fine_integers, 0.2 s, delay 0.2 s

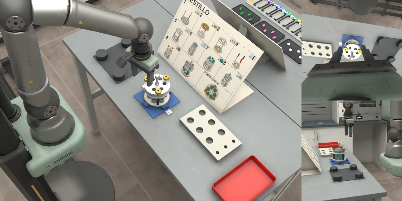R 374 -114 1055, 0 0 -100, -22 98 0, 59. Base. Camera -67 -767 2004, 35 47 -81, 81 -59 0
37399,-11408,105468,-3457,31194,17,5948,0,0,0

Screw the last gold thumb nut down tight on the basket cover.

34951,-10274,107362,-6759,30698,73,5948,3,7,0
